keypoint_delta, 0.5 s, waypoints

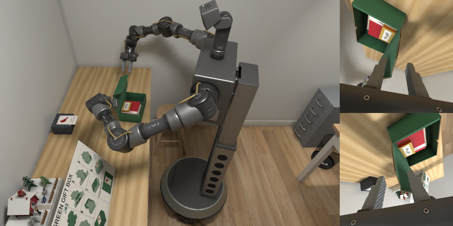R -260 959 1363, -13 72 -68, 94 -12 -31, 41. L -297 960 999, 2 72 70, -98 13 -11, 36. Base. Camera 1976, 4 71 70, 100 -5 0

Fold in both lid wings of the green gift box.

R496539462506499500486502504 L501541538512497501488501498 B500500500
